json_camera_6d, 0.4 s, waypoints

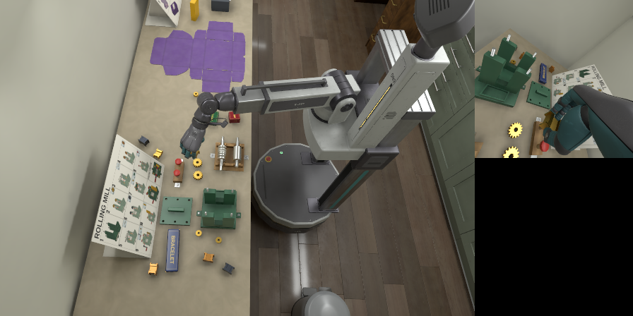R -173 -23 1321, -14 42 90, -43 79 -44, 22, tips 15 30 121, 21 67 123, 4 67 122, -12 67 120, -28 64 108. Base. Camera 1370, 6 -47 -88
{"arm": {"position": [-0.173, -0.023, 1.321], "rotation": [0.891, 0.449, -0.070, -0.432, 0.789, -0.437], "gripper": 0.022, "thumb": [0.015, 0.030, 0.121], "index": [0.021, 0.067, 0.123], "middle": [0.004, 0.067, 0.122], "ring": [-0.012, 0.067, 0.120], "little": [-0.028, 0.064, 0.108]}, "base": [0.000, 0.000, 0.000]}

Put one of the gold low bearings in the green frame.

{"arm": {"position": [-0.080, 0.083, 1.269], "rotation": [0.986, 0.129, 0.106, -0.066, 0.886, -0.459], "gripper": 0.008, "thumb": [0.016, 0.047, 0.114], "index": [0.020, 0.053, 0.120], "middle": [0.004, 0.063, 0.121], "ring": [-0.012, 0.065, 0.119], "little": [-0.028, 0.064, 0.108]}, "base": [0.000, 0.000, 0.000]}
